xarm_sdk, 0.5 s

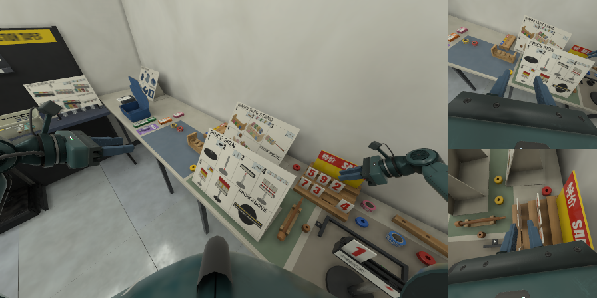R 483 -500 974, 41 49 -77, 77 -64 0, 22. L 457 270 1178, 69 -54 -48, -62 -79 0, 50. Base. Camera 114 -3 1445, 76 -3 -65, -4 -100 0
right.set_servo_cartesian([483.4, -500.2, 973.7, -179.9, -39.8, 50.0])
right.set_gripper_position(170)
left.set_servo_cartesian([456.5, 270.4, 1178.3, 180.0, -61.5, -38.1])
left.set_gripper_position(385)
base.move(0.0, 0.0, 0.0)

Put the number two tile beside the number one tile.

right.set_servo_cartesian([505.8, -541.9, 957.5, -180.0, -39.4, 43.4])
left.set_servo_cartesian([456.6, 270.3, 1178.2, 180.1, -61.4, -38.4])
base.move(0.3, 0.0, 0.0)
